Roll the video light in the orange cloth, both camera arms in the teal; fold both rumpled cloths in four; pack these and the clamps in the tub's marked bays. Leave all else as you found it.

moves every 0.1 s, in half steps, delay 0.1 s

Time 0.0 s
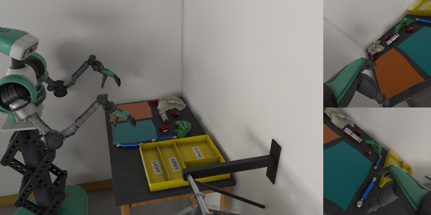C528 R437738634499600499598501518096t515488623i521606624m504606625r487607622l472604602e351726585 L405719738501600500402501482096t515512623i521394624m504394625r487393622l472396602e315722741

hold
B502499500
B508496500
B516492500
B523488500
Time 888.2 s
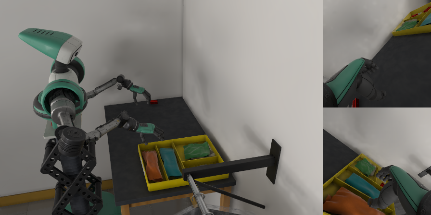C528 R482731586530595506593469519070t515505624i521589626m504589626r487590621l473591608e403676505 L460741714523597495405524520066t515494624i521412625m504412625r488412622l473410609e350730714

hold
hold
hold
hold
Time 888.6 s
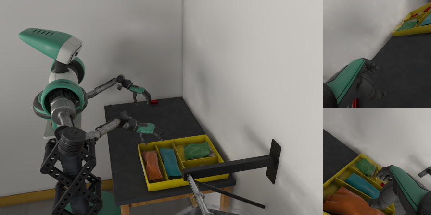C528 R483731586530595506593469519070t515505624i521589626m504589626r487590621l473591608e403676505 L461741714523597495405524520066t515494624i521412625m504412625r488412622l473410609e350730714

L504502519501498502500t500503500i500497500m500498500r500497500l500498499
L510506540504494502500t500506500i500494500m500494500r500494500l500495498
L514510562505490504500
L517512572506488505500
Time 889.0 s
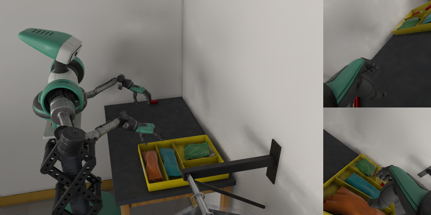C528 R482731586530595506593469519070t515505624i521589626m504589626r487590621l473591608e403676505 L461742718523597496404523518072t515496624i521409625m504410625r487409622l473408608e351730715

L518512581506486505500
L518512581508486504500
L520512580508488504500
L520512580508488504500
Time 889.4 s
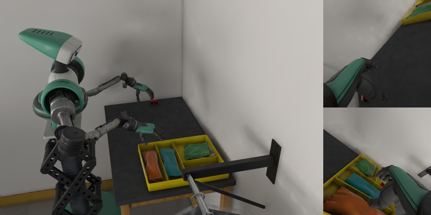C528 R482731586530595506593469519070t515505624i521589626m504589626r487590621l473591608e403676505 L465744734519598503402519510078t515500624i521407625m504407625r487406622l473405607e355727719

L520512580508488504500
L519514578506486505500
L519512578506486505500
L518512577508488504500
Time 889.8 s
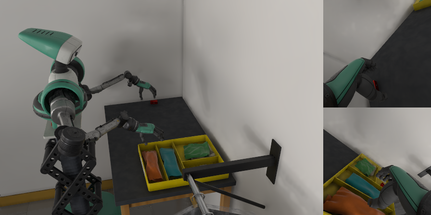C528 R482731586530595506593469519070t515505624i521589626m504589626r487590621l473591608e403676505 L469747750515598509401515503078t515500624i521407625m504406625r487406622l473405607e361724724

L514510562507490502500
L511506544504492502500
L505502524503496500500
hold
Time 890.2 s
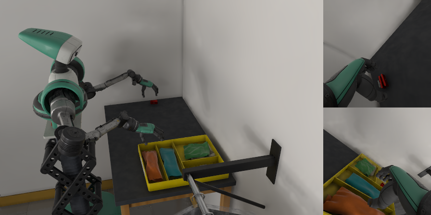C528 R482731586530595506593469519070t515505624i521589626m504589626r487590621l473591608e403676505 L472750763512598513401512496078t515500624i521407625m504406625r487406622l473405607e367721727

L499500498
hold
hold
L504506502500500503500
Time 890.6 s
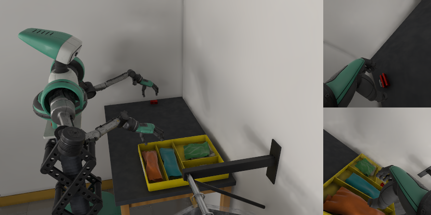C528 R482731586530595506593469519070t515505624i521589626m504589626r487590621l473591608e403676505 L472750764512598514401513496078t515500624i521407625m504406625r487406622l473405607e367721727

L509512506
L513520508501498504500
L513526508501498504500
L513526508501498504500
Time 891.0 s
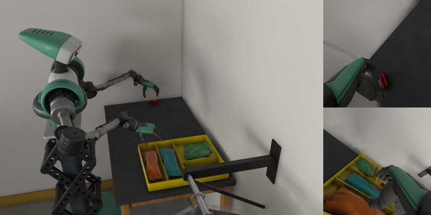C528 R482731586530595506593469519070t515505624i521589626m504589626r487590621l473591608e403676505 L474752765510598514401511495078t515500624i521407625m504406625r487406622l473405607e369720727

L512528506499498506500
L511528504499498506500
L508528504
L505522504500500503500
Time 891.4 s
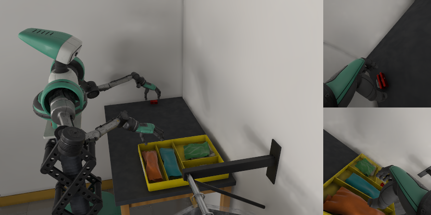C528 R482731586530595506593469519070t515505624i521589626m504589626r487590621l473591608e403676505 L476758766506599514400507494078t515500624i521407625m504406625r487406622l473405607e374719726

L501518502
L500508500501500502500
hold
hold
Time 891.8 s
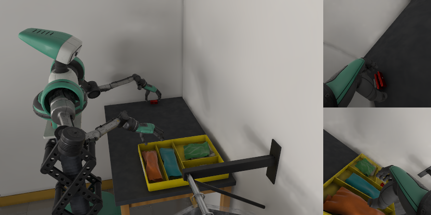C528 R482731586530595506593469519070t515505624i521589626m504589626r487590621l473591608e403676505 L477762767504599514400505494078t515500624i521407625m504406625r487406622l473405607e375719726

hold
L500500500
L500504500
L500508500
L500512500
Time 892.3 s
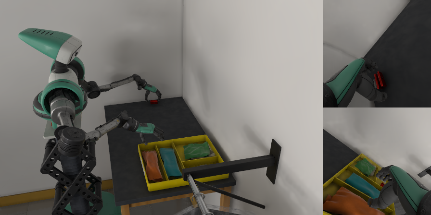C528 R482731586530595506593469519070t515505624i521589626m504589626r487590621l473591608e403676505 L477762767504599515400505494078t515500624i521407625m504406625r487406622l473405607e375719726

L500512500
L500512500
L500512500
L500512500499500498500
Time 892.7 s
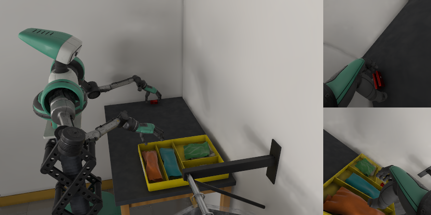C528 R482731586530595506593469519070t515505624i521589626m504589626r487590621l473591608e403676505 L477764767504599515400505494078t515500624i521407625m504406625r487406622l473405607e375720725

hold
L498502501
hold
hold
hold
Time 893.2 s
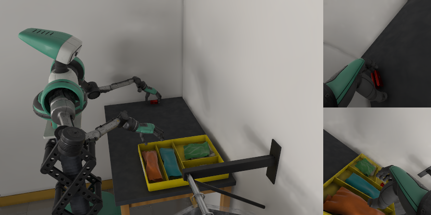C528 R482731586530595506593469519070t515505624i521589626m504589626r487590621l473591608e403676505 L477766767505599514400506494078t515500624i521407625m504406625r487406622l473405607e375720725

L502500503500506500500
L503498508501510502500
L506498511501512502500
L504498509500512500500
hold
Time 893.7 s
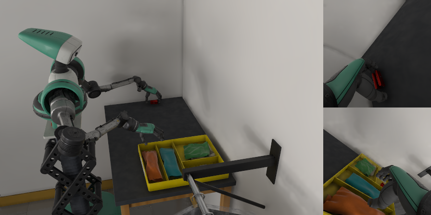C528 R482731586530595506593469519070t515505624i521589626m504589626r487590621l473591608e403676505 L477766768505599514400505498078t515500624i521407625m504406625r487406622l473405607e377718726

L500498503500504500500
hold
L500500500
hold
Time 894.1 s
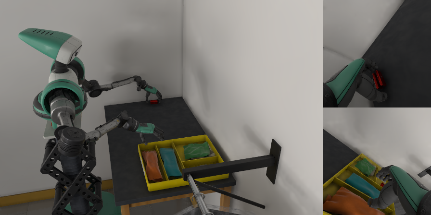C528 R482731586530595506593469519070t515505624i521589626m504589626r487590621l473591608e403676505 L478766769505599514400505503078t515500624i521407625m504406625r487406622l473405607e378717727

Lt500494500i500507500m500506500r500505500l500511502
Lt500489500i500512500m500512500r500511500l500517502
Lt500488500i500513500m500512500r500512500l500515501
Lt500489500i500512500m500512500r500512500l500505500
Lt500491500i500505500m500505500r500505500l500502500
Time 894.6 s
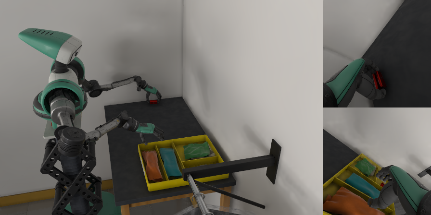C528 R482731586530595506593469519070t515505624i521589626m504589626r487590621l473591608e403676505 L478766769505599514400505503055t515489624i521419625m504418625r488418622l473422609e378717727

Lt500501500i499500500m500499500r500505500
Lt501495500i500502500m500499500r500503500
Lt501490499i500506500m500502500r500503500
Lt501486498i500508499m500504499
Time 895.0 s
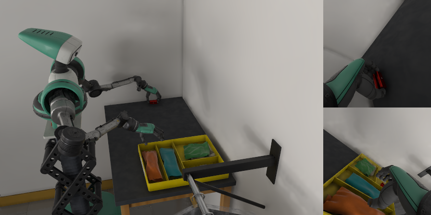C528 R482731586530595506593469519070t515505624i521589626m504589626r487590621l473591608e403676505 L478766769505599514400505503053t515488625i521420626m504420625r488424622l473423609e378717727

hold
Lt501486498i499511499m500507499r500503500l500503500
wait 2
L499480498t500485498m501505499
L499458496
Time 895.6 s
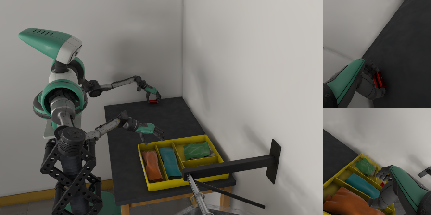C528 R482731586530595506593469519070t515505624i521589626m504589626r487590621l473591608e403676505 L478766769505599514400505503051t515487624i521421626m504421625r488428622l473426609e378717727

L502438486499496498500
L506432471499492498500e495506496
L508432454498488497500
L510440440496486498500
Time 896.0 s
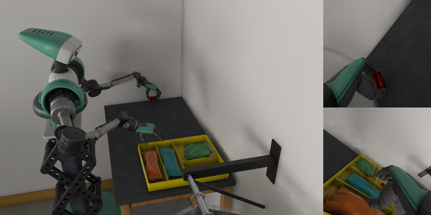C528 R482731586530595506593469519070t515505624i521589626m504589626r487590621l473591608e403676505 L478756766506599514400506501051t515487624i521421626m504421625r488428622l473426609e376718727

L511458434497486500500
L514472432499486498500
L514480432499484498500
L514484429499484498500
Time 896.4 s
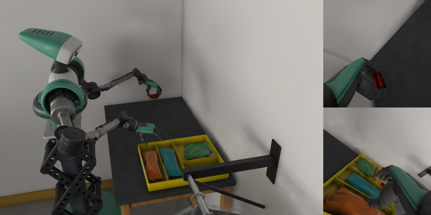C528 R482731586530595506593469519070t515505624i521589626m504589626r487590621l473591608e403676505 L480746753506599513401507491051t515487624i521421626m504421625r488428622l473426609e376721724

L515486426499484498500
L515488424499484498500
L515488424499484498500
L516490421499484498500
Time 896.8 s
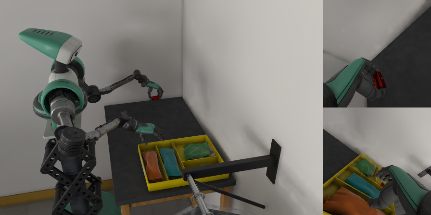C528 R482731586530595506593469519070t515505624i521589626m504589626r487590621l473591608e403676505 L483743739506599512403509479051t515487624i521421626m504421625r488428622l473426609e378724718

L518490417499484498500
L518492414499486498500
L518494417499486498500
L515496424499488498500
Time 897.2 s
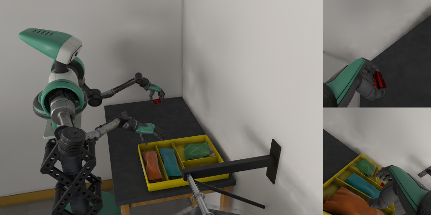C528 R482731586530595506593469519070t515505624i521589626m504589626r487590621l473591608e403676505 L486741722506599512406510468051t515487624i521421626m504421625r488428622l473426609e382727709

L513498438500490500500
L510500453500492500500
L505500474
hold
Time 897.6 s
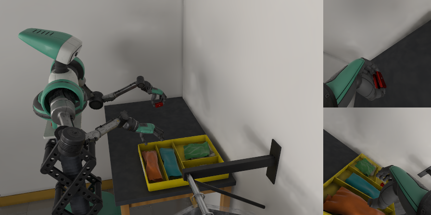C528 R482731586530595506593469519070t515505624i521589626m504589626r487590621l473591608e403676505 L489741709506599512408510461051t515487624i521421626m504421625r488428622l473426609e386728702

hold
hold
hold
B500500499
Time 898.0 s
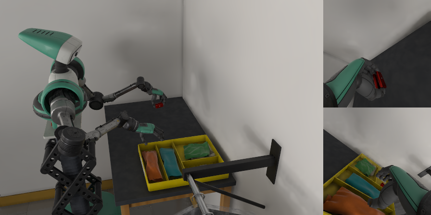C528 R482731586530595506593469519070t515505624i521589626m504589626r487590621l473591608e403676505 L489741708506599512409511461051t515487624i521421626m504421625r488428622l473426609e386728701

B501497492
B503491480
B505483464
B506477450
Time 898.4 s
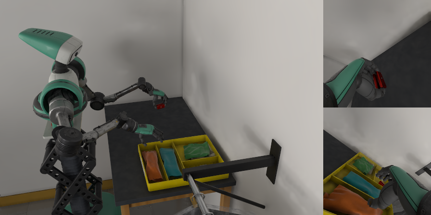C528 R482731581531595504594469515070t515505624i521589626m504589626r487590621l473591608e401676503 L493741702507599511407511464051t515487624i521421626m504421625r488428622l473426609e388728700

B507472438
B507468429
Li501510498m499505499 B508465424
B508465422
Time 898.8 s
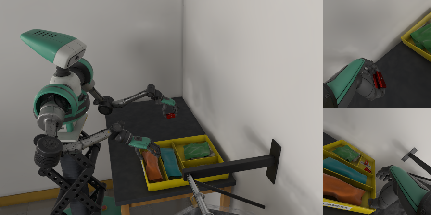C528 R477731548531595499595469498070t515505624i521589626m504589626r487590621l473591608e385676488 L509741665508599510402510481051t515487624i521421626m504421625r488428622l473426609e405728684

B508466424
B507468428
B507471436
B506477447
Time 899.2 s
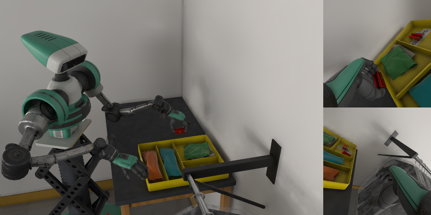C528 R463731512530595493593469478070t515505624i521589626m504589626r487590621l473591608e360676473 L520741620510599509401510502051t515487624i522421625m503421625r488428622l473426609e421728660

B504483461
B502489476
hold
hold
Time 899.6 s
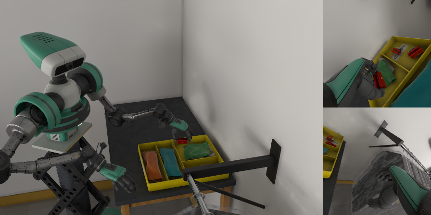C528 R454731496529595490590469469070t515505624i521589626m504589626r487590621l473591608e345676467 L521741598511599508401510512051t515487624i522421625m503421625r488428622l473426609e428728645

hold
hold
hold
hold
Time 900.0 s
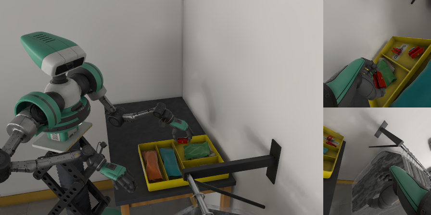C528 R454731497529595490590469469070t515505624i521589626m504589626r487590621l473591608e345676467 L521741599511599507401510512051t515487624i522421625m503421625r488428622l473426609e428728645

hold
hold
hold
L508500487t502485498i499509499e514492502
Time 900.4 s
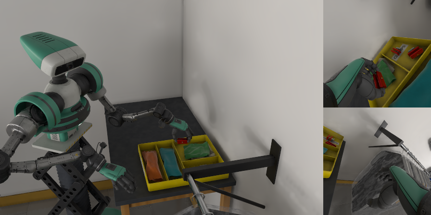C528 R454731497529595490590469469070t515505624i521589626m504589626r487590621l473591608e345676467 L521741599511599507401510512051t515487624i522421625m503421625r488428622l473426609e428728645

L514500469503502500500e530482500
L521502454e534478485
L524506449504502502500e536474478
L525510446504502502500e539470478
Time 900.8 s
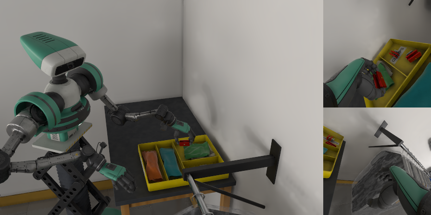C528 R454731497529595490590469469070t515505624i521589626m504589626r487590621l473591608e345676467 L524742592511599509401510513051t516487624i521421625m503421625r488428622l473426609e433725644

L524512449504502502500e540468483
L521514452503504500500e535470484
L520516453501504502500e532470483
L519520456501502502500e530470480
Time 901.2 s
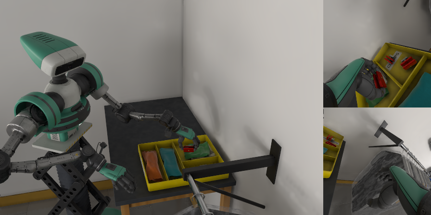C528 R454731497529595490590469469070t515505624i521589626m504589626r487590621l473591608e345676467 L528745582510599512401508515051t516487624i521421625m503421625r488428622l473426609e441719640

L518522457501502502500t500485499m501505499e527470480
L516530461501502502500e522472479
L515536466501502502500
L511534474501502502500
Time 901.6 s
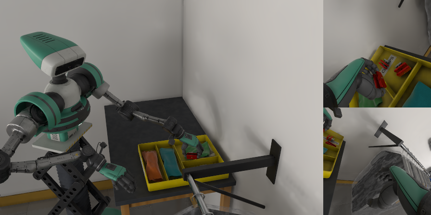C528 R454731497529595490590469469070t515505624i521589626m504589626r487590621l473591608e345676467 L532750574508599513402506517051t515487625i521421625m504421625r488428622l473426609e446713635

L506524481
L502512493
hold
hold
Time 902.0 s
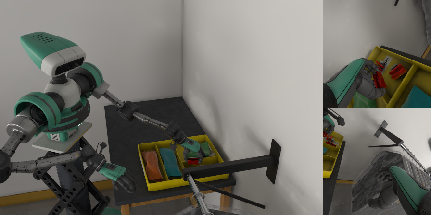C528 R454731497529595490590469469070t515505624i521589626m504589626r487590621l473591608e345676467 L533755570508599513402505517051t515487625i521421625m504421625r488428622l473426609e447711631

L500498500
hold
L500500497498504501500
L499504496498510501500
L498506494500512500500
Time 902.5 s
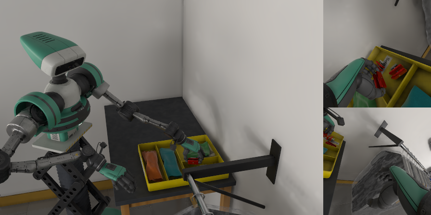C528 R454731497529595490590469469070t515505624i521589626m504589626r487590621l473591608e345676467 L533755570508599513402505518051t515487625i521421625m504421625r488428622l473426609e447711631

L498508494500514500500
L498508494499514498500
L498512497498512501500
L499512498
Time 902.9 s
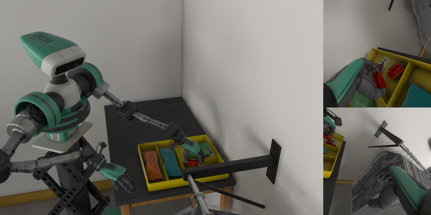C528 R454731497529595490590469469070t515505624i521589626m504589626r487590621l473591608e345676467 L533757569509599512404505527051t515487625i521421625m504421625r488428622l473426609e447712632

L500512500
L500512500
L500512500
L500510500
